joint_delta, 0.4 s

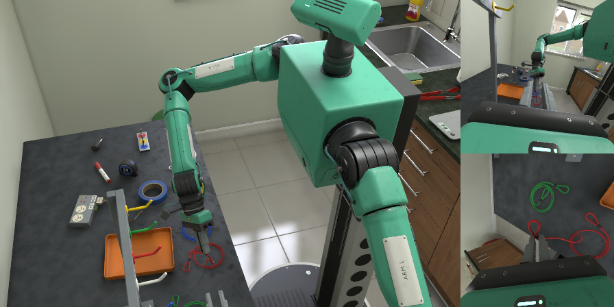R joints 69 25 -106 106 -104 39 -126, 429 63 169, -11 56 -82, 41 -73 -55, 8. L joints 0 61 -13 95 151 -79 82, 453 338 334, 0 -100 0, -100 0 1, 19. Torso joints 821. Base. Camera 560 942 1309, -18 -74 -65, -97 24 -1

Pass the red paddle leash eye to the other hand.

R461510538535300377463493 L500500500501500501500500 B500500500
